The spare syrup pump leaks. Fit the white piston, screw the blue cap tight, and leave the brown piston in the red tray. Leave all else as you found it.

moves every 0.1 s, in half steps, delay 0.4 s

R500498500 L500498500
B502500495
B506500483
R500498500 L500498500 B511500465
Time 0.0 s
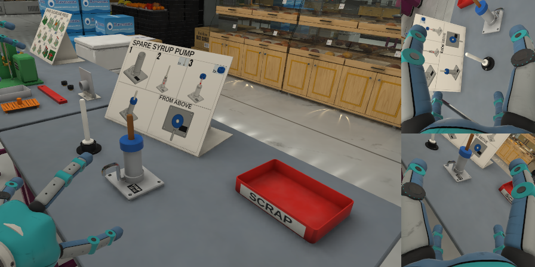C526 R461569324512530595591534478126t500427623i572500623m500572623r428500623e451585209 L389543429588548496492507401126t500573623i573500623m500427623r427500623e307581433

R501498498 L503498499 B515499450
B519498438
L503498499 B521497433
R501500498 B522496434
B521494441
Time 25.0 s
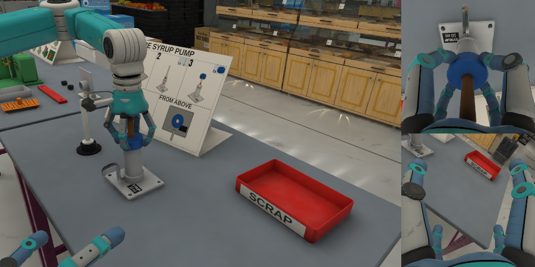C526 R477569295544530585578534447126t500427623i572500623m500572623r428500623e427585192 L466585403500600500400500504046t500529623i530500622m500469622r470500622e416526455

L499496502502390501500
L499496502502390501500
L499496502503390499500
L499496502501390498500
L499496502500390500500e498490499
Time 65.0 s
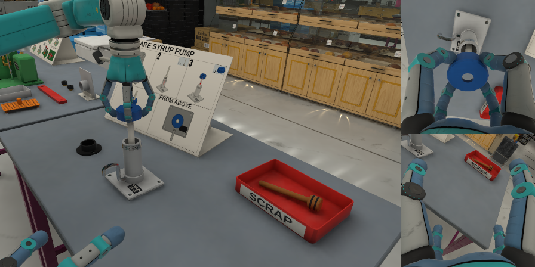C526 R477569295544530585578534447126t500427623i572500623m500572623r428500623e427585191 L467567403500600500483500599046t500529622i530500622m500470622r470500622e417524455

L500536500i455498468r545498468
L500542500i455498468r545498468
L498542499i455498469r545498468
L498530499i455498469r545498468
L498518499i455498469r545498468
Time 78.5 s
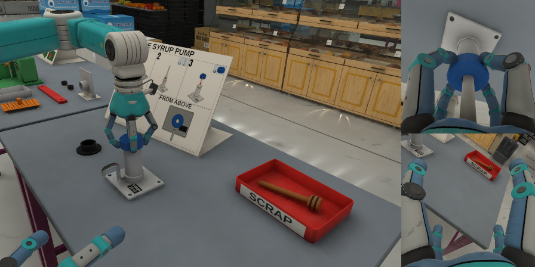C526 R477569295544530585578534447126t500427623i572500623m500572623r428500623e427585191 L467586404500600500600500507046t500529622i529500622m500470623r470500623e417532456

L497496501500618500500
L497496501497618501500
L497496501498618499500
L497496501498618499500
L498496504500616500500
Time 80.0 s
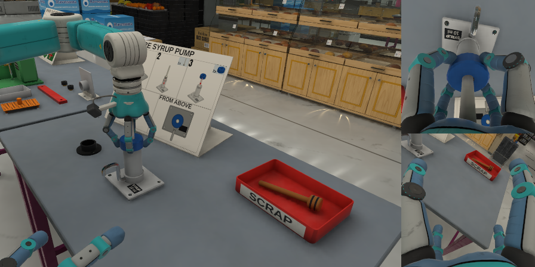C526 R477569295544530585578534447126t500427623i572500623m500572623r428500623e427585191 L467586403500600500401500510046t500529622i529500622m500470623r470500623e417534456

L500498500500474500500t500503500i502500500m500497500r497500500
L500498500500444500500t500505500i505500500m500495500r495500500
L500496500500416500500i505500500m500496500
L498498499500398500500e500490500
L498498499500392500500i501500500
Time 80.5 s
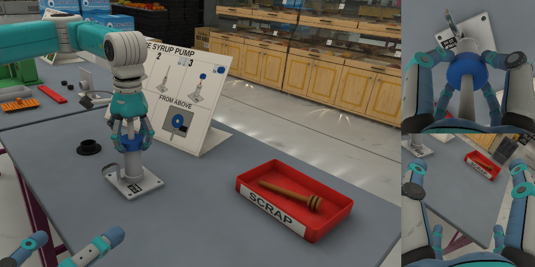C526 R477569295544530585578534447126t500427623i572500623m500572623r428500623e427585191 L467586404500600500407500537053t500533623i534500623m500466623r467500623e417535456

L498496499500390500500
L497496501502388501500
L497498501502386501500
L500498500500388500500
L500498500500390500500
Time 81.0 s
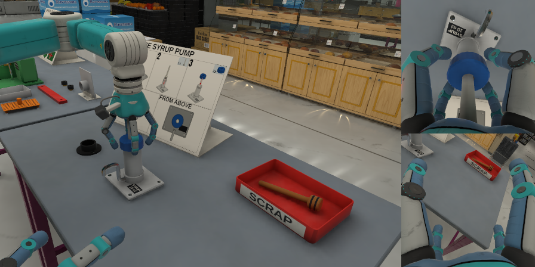C526 R477569295544530585578534447126t500427623i572500623m500572623r428500623e427585191 L467586404500600500415500448061t500537623i538500623m500463623r463500623e417534456

L498498499500390500500
L498498499502390501500
L498496499502388501500
L498496499501388498500
L498498499501388498500
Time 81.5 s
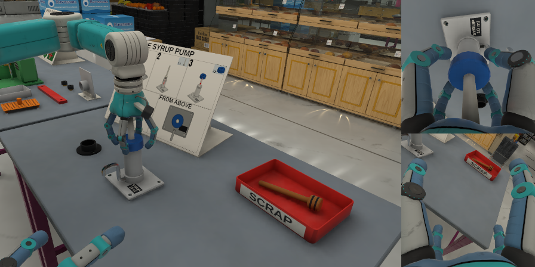C526 R477569295544530585578534447126t500427623i572500623m500572623r428500623e427585191 L467586404500600500504500400061t500537623i538500623m500463623r463500623e417534456

L500498500502390501500e499492502
L500498500502390501500
L498498499502388501500
L497498501500388500500
L500496500500388500500
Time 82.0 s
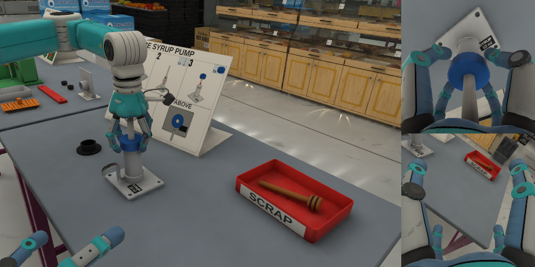C526 R477569295544530585578534447126t500427623i572500623m500572623r428500623e427585191 L467586404500600500589500454061t500537623i538500623m500463623r463500623e417533456

L498496499502388501500
L498498499502388501500
L498498499500388500500
L500498500500392500500t500497500i496500500m500504500r504500500
L499498502502408501500t500496500i495500500m500505500r505500500
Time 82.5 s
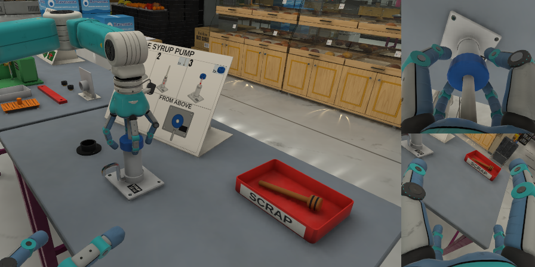C526 R477569295544530585578534447126t500427623i572500623m500572623r428500623e427585191 L467586404500600500584500554061t500537623i538500623m500463623r463500623e417533456

L498498499502428501500t500496500m500505500r505500500
L498496499500460500500t500496500i495500500m500505500r505500500
Lt500496500i496500500m500505500r505500500
L499498502500498500500t500496500i495500500m500501500r501500500
Lt500495499i491500498m500510497r510500497
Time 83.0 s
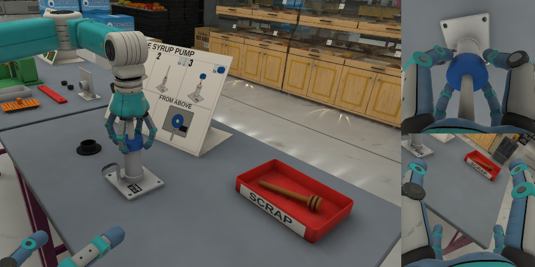C526 R477569295544530585578534447126t500427623i572500623m500572623r428500623e427585191 L467586404500600500509500600054t500534623i534500623m500466623r467500623e417533456

L498498499500504500500t500481493i472500488m500530487r529500487
L500498500500528500500t500470484i458500473m500544472r544500472
L499498502500556500500t500467480i454500467m500547466r546500466e499494502
L497496501501582498500
L498496499498602499500i455500468r545500467
L498496499498610499500
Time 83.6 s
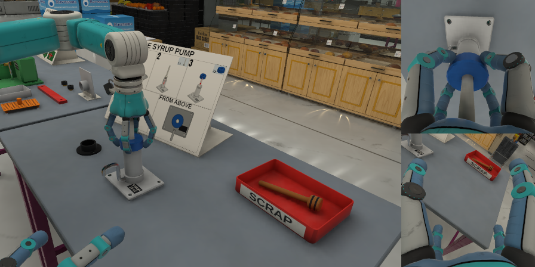C526 R477569295544530585578534447126t500427623i572500623m500572623r428500623e427585191 L467586404500600500507500600047t500530623i530500623m500469623r470500623e417533456

L497496501500612500500
L497496501500612500500
L497496501498612499500
L497496501498610499500
L497496501500610500500e499494502
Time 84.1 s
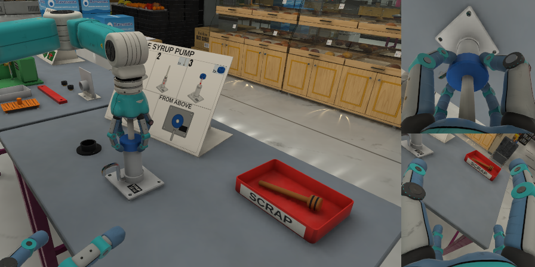C526 R477569295544530585578534447126t500427623i572500623m500572623r428500623e427585191 L467586404500600500581500559046t500529622i530500622m500470623r470500623e417533456

L497496501500612500500
L497496501498612499500
L497496503498610499500
L497496503498610499500
L498496504500612500500
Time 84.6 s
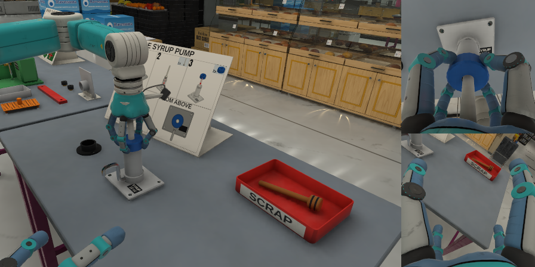C526 R477569295544530585578534447126t500427623i572500623m500572623r428500623e427585191 L467586403500600500591500459046t500529622i530500622m500470623r470500623e417533456

L498496504500610500500
L499496502497612501500
L499496502497612501500
L499496502500610500500e500494500
L499496502500608500500
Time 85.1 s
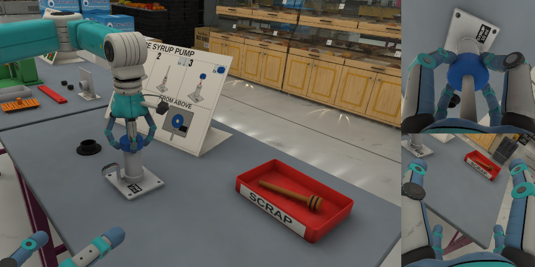C526 R477569295544530585578534447126t500427623i572500623m500572623r428500623e427585191 L467586403500600500510500401046t500529622i530500622m500470623r470500623e417534456

L499496502500594500500
L499496502498576499500
L499496502499558502500
L499496502499546502500
L499496502500538500500
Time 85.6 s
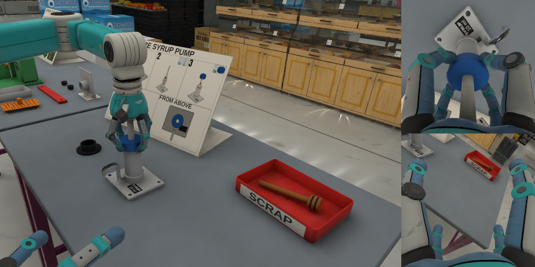C526 R477569295544530585578534447126t500427623i572500623m500572623r428500623e427585191 L467587403500600500421500439046t500529622i530500622m500470623r470500623e417534456

L499496502500530500500
L499496502500520500500
L499496502500512500500
L499496502500510500500
L499496502502508501500
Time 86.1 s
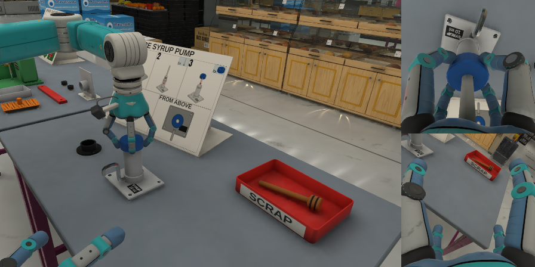C526 R477569295544530585578534447126t500427623i572500623m500572623r428500623e427585191 L467587403500600500402500482046t500529622i530500622m500470623r470500623e416534456

L499496502501508503500
L499496502499508502500
L499496502500508500500
L499496502500508500500
L499496502500510500500
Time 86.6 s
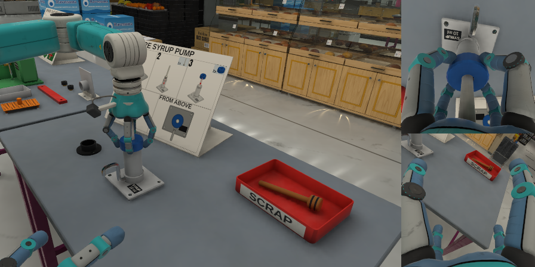C526 R477569295544530585578534447126t500427623i572500623m500572623r428500623e427585191 L467587403500600500400500492046t500529622i530500622m500470623r470500623e417535456

L498498499500498500500
hold
hold
hold
hold
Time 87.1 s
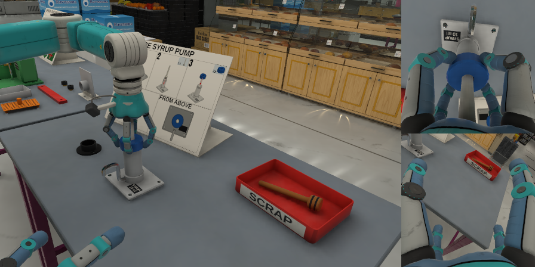C526 R477569295544530585578534447126t500427623i572500623m500572623r428500623e427585191 L467587403500600500400500496046t500529622i530500622m500470623r470500623e416535456

Lt500482493i473499488m500528488r527499488
Lt500501500i499500500m500501500r501500500
Lt500501500i501500500m500499500r499500500
Lt500502500i502500500m500498500r498500500
Lt500503500i503500500m500497500r497500500
Lt500505500i505500500m500495500r495500500
Li505500500r495500500
Lt500503501
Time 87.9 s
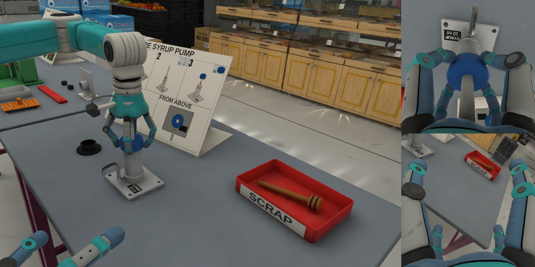C526 R477569295544530585578534447126t500427623i572500623m500572623r428500623e427585191 L467587403500600500400500494051t500531622i532500623m500467623r468500623e416535456

hold
hold
L500492500t500501500
L500482500500498500500
L499464502500496500500t500509500i508500500m500492500r492500500
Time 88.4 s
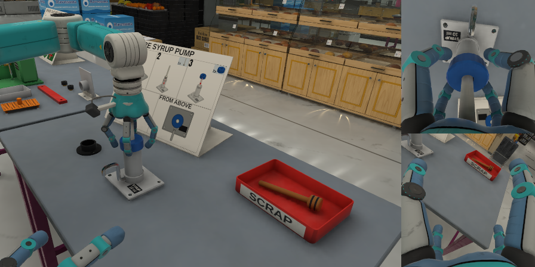C526 R477569295544530585578534447126t500427623i572500623m500572623r428500623e427585191 L467587403500600500400500495061t500537623i538500623m500462623r462500623e416535456

L499444502500492500500t500517500i517500500m500483500r484500500
L498426499500490500500t500520500i520500500m500480500r480500500
L498414499503488499500i515500500
L496414498502488494500
L494424498501488487500
L490440498503488477500
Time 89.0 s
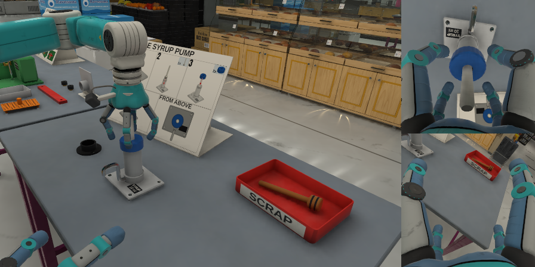C526 R477569295544530585578534447126t500427623i572500623m500572623r428500623e427585191 L467578404500600500400500491085t500550624i548500623m500452624r452500624e417530456

L486456498506488466500
L484468498506490459500
L482476497506490455500
L484482498506490459500
L488486497504494469500
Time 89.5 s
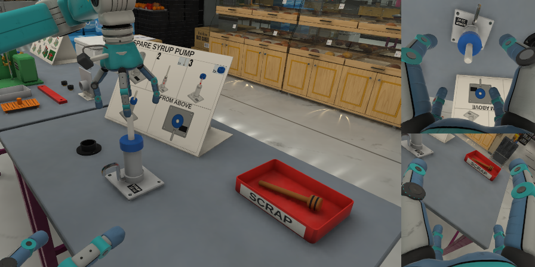C526 R477569295544530585578534447126t500427623i572500623m500572623r428500623e427585191 L466558403514599502403514479105t500560623i559500623m500441623r441500623e412521457

L493488495503498477500e485516509
L494490498501498481500e514562508
L496494498501498487500e542598504
Re500500500 L497498503500498496500e550598495
Le532558491
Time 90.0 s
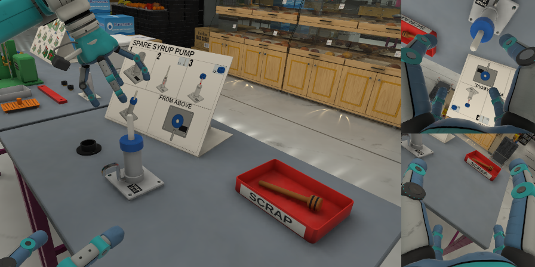C526 R477569295544530585578534447126t500427623i572500623m500572623r428500623e427585191 L463553403547588509416548474105t500560623i559500623m500441623r441500623e401519459

L497496501500498500500
hold
hold
L500498500
hold
